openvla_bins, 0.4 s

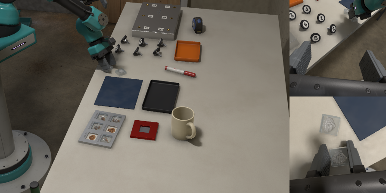R -152 -135 2047, 44 86 27, -54 49 -68, 34. L -229 -411 2217, 46 80 -38, -87 32 -38, 94. Camera 1149, 1 -80 -60

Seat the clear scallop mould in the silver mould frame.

133 141 74 126 118 124 0 128 128 128 128 128 128 255
